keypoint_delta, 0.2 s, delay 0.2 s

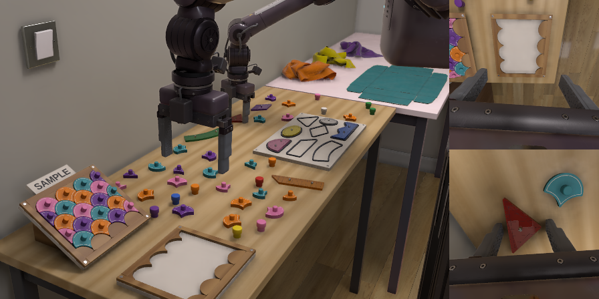R 49 595 1628, 0 100 0, 72 0 -69, 65. L -48 373 815, 0 100 0, 84 0 -55, 110. Base. Camera 609, 1 40 92, 100 -1 0

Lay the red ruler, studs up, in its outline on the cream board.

R500500499518500483481500518 L500500500 B500500500
